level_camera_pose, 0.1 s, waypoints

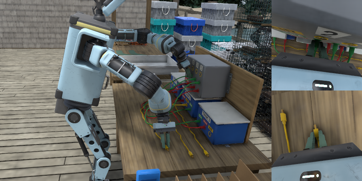R 181 723 994, 10 86 -49, -97 -1 -23, 14. L 380 482 1462, 48 87 6, 14 -1 -99, 14. Base. Camera 738, 1 38 92, 100 -3 0
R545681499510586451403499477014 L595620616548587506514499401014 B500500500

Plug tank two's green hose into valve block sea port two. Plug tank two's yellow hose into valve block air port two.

R544669505510586451403498477000 L591617615549587507515500401030 B499500500
